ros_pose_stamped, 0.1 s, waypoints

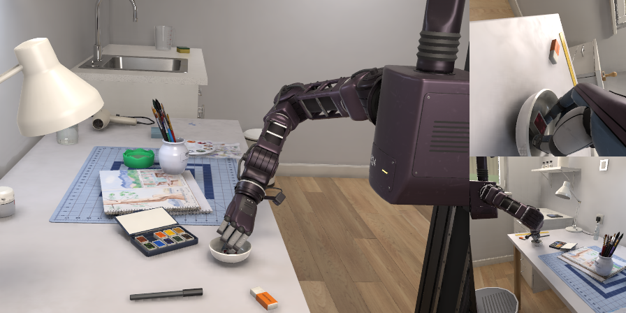R 378 -119 769, 49 0 -87, 0 100 0, 7, tips 12 26 105, 13 55 105, 5 36 63, -8 34 56, -18 33 50. Camera 471 883 1281, -9 -95 -29, -100 8 6
pose: {position: {x: 0.3779, y: -0.1194, z: 0.7693}, orientation: {x: 0.001, y: 0.968, z: 0.000, w: 0.251}}
gripper: {position: 0.0069}
thumb: {thumb_x: 0.0122, thumb_y: 0.0264, thumb_z: 0.1047}
index: {index_x: 0.0129, index_y: 0.0555, index_z: 0.1051}
middle: {middle_x: 0.0054, middle_y: 0.0364, middle_z: 0.0628}
ring: {ring_x: -0.0084, ring_y: 0.0336, ring_z: 0.0559}
little: {little_x: -0.0181, little_y: 0.0325, little_z: 0.0505}

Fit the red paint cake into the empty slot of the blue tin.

pose: {position: {x: 0.3783, y: -0.1194, z: 0.7716}, orientation: {x: -0.001, y: 0.966, z: 0.001, w: 0.259}}
gripper: {position: 0.0000}
thumb: {thumb_x: 0.0129, thumb_y: 0.0322, thumb_z: 0.1030}
index: {index_x: 0.0134, index_y: 0.0493, index_z: 0.1045}
middle: {middle_x: 0.0054, middle_y: 0.0365, middle_z: 0.0589}
ring: {ring_x: -0.0084, ring_y: 0.0336, ring_z: 0.0525}
little: {little_x: -0.0176, little_y: 0.0330, little_z: 0.0485}
